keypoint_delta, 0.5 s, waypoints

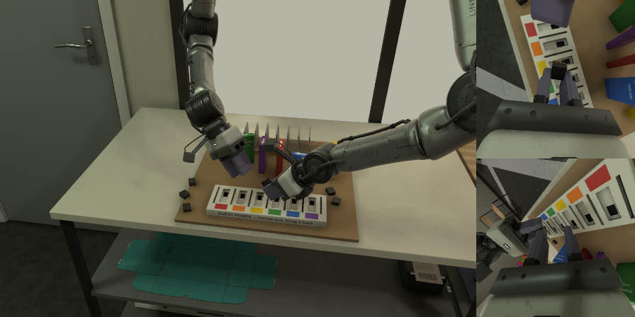R -1 560 823, 49 80 -34, -57 59 57, 30. L 80 596 787, -58 71 40, 57 0 82, 19. Base. Camera 692, -1 54 84, 100 1 0

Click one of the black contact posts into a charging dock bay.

R533511499522472494522484478 L500500500489500484511500516 B500500500
